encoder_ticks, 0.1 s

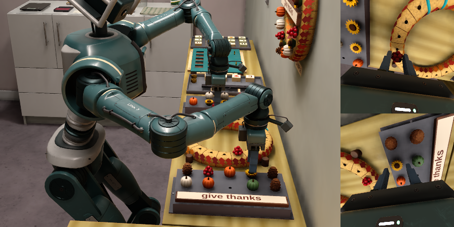R joints 84 46 -81 92 -94 95 -134, 501 -238 80, 0 0 -100, 0 -100 0, 46. L joints 112 37 -112 114 -77 76 -108, 404 134 97, 0 0 -100, 1 -100 0, 30. Torso joints 357. Base. Camera 359 -1385 769, -7 90 -43, 100 8 0
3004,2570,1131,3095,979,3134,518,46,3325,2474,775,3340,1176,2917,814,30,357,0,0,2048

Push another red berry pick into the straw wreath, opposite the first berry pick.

2982,2571,1123,3096,963,3110,517,46,3299,2473,761,3343,1143,2894,822,0,357,0,0,2048
